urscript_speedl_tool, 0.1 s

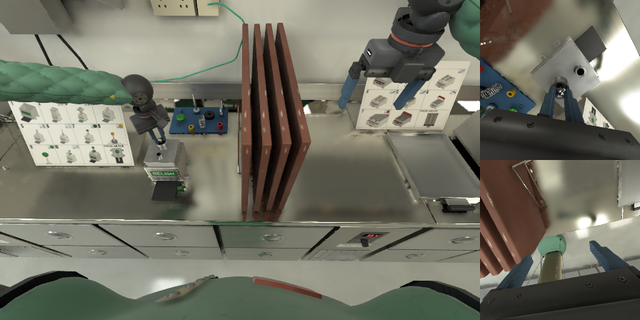R 280 304 365, 0 100 0, 100 0 -2, 110. L -296 599 521, 0 100 0, -81 0 -58, 18. Base. Camera 1649, 0 82 58, 100 0 0

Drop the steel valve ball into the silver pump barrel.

speedl(in_tool([0.000, 0.000, 0.000, 0.00, 0.00, 0.00]), a=5) # right
rq_move(0) # right
speedl(in_tool([0.000, 0.000, 0.000, 0.00, 0.00, 0.00]), a=5) # left
rq_move(181) # left
set_base([0.000, 0.000, 0.00])
